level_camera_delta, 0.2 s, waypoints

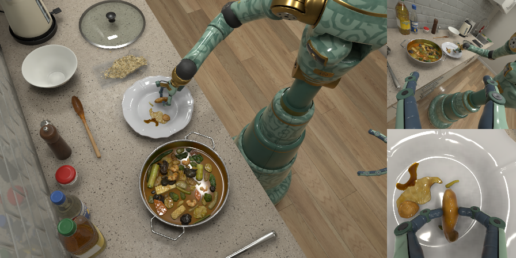R -54 1002 636, -49 86 -16, -30 0 95, 17, tips 0 -16 84, 0 13 85. L 436 649 290, -80 43 43, 29 -36 89, 83, tips 0 50 96, 0 -49 97. Camera 1027, 6 89 46, 100 -6 0

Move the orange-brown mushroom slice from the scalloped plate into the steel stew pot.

R500490500500500500485t500502499i500498499 L500500500500500500500
